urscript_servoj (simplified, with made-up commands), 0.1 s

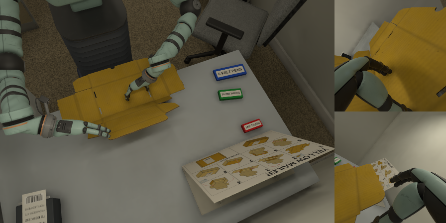R joints 63 28 -5 63 105 -83 -16, 661 -123 1051, 17 49 -86, 49 71 50, 81, tips 13 -10 103, 18 89 104, 3 89 105. L joints 50 41 -52 95 96 -67 -24, 472 71 814, 9 -2 -100, -4 100 -2, 80, tips 14 7 103, 18 -82 106, 4 -89 105. Torso joints 244. Base. Camera 928 -45 1760, -32 20 -93, 39 92 6
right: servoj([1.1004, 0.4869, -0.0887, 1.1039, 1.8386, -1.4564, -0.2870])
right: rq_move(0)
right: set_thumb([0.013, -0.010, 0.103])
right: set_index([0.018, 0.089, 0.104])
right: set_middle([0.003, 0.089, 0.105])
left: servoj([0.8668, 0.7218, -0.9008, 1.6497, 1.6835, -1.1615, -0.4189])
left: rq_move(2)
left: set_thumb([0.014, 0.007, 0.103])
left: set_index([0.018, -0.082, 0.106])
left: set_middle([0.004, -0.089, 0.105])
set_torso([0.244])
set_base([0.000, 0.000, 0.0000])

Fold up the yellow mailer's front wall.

right: servoj([0.9400, 0.5343, -0.0560, 1.3673, 1.8375, -1.4231, -0.2278])
right: set_middle([0.004, 0.089, 0.105])
left: servoj([0.8700, 0.7119, -0.9172, 1.6359, 1.6675, -1.1720, -0.4171])
left: rq_move(48)
left: set_thumb([0.013, 0.005, 0.103])
left: set_index([0.020, -0.073, 0.108])
set_base([0.000, 0.000, -0.0001])
